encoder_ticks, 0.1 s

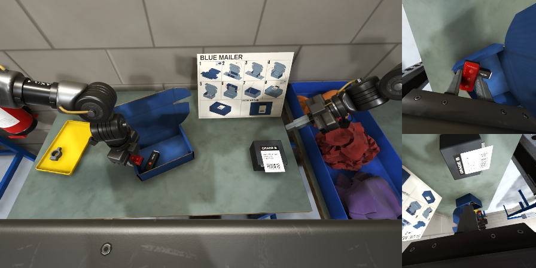R joints 78 65 -93 103 -51 29 39, 462 -301 237, -4 70 -71, -100 -6 1, 0. L joints 84 37 -115 121 -67 -18 66, 397 249 125, 0 0 -100, 97 -26 0, 31. Torso joints 862. Base. Head 0 58. Camera 120 -1 744, 53 0 -85, 0 -100 0
2937,2791,991,3216,1463,2381,2489,0,3007,2468,737,3422,1287,1841,2800,31,862,0,0,2048,2049,2709

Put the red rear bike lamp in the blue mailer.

2937,2791,991,3216,1463,2382,2489,0,2999,2348,770,3331,1270,1879,2841,0,863,0,0,2048,2049,2708
